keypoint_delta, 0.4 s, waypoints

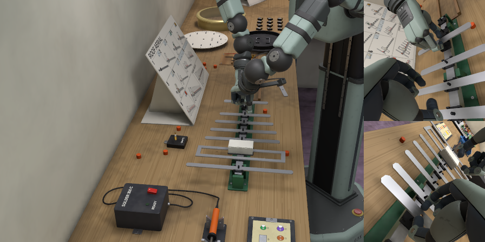R 187 763 1395, 3 100 1, -17 2 -99, 6, tips 15 26 91, 15 50 92, 6 38 53, -8 36 47. L 162 717 1266, 1 100 1, 36 0 -93, 14, tips 14 -21 91, 14 -58 92, 5 -36 62, -8 -34 55. Base. Camera 1638, -2 51 86, 100 5 0

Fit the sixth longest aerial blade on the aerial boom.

R499506502503499493505499504t501506498i501494497m500500500r500500500 L500500500502500496499500505t500500500i500500500m500500499r500500500 B500500500
